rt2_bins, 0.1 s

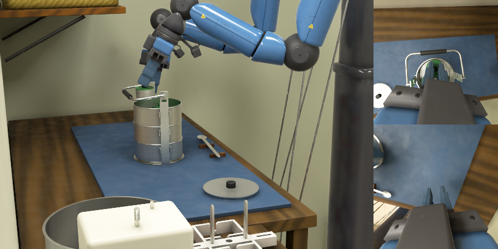R 450 -315 142, 24 11 -97, 42 -91 0, 20. L 542 -4 231, 48 -14 -87, -27 -96 0, 13. Base. Camera 905 1519 523, -29 -92 -26, -95 30 -1

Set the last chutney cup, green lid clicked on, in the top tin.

0 128 128 128 128 128 128 200 128 127 127 128 128 128 254 128 128 128
